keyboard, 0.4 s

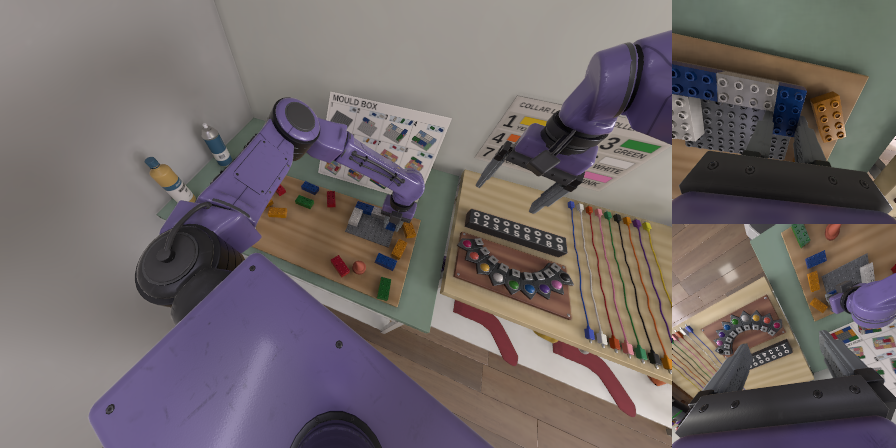R 345 348 284, 0 100 0, -79 0 62, 94. L 195 668 399, 0 100 0, 93 0 -38, 31. Base. Head 38 59. Camera 705, 0 86 51, 100 0 0

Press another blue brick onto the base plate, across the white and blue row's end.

L> r11 i1 x30
